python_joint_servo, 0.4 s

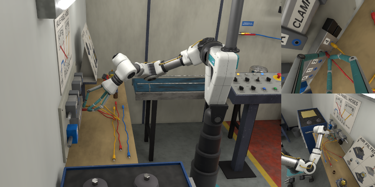R joints 57 22 -51 103 -154 87 46, 674 19 1000, 70 11 -70, -69 -10 -71, 15, tips 0 -18 200, 5 11 196, -6 10 196. Torso joints 390. Base. Camera 427 1265 1656, -2 -91 -41, -100 0 4
arm.servo_j([0.991, 0.383, -0.897, 1.797, -2.696, 1.526, 0.805])
arm.gripper.move(0.015)
arm.move_thumb(0.000, -0.018, 0.200)
arm.move_index(0.005, 0.011, 0.196)
arm.move_middle(-0.006, 0.010, 0.196)
torso.move(0.390)
base.move(0.000, 0.000, 0.000)

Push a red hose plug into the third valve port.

arm.servo_j([0.986, 0.384, -0.898, 1.805, -2.702, 1.526, 0.810])
arm.move_index(-0.013, -0.003, 0.188)
arm.move_middle(0.010, -0.003, 0.189)
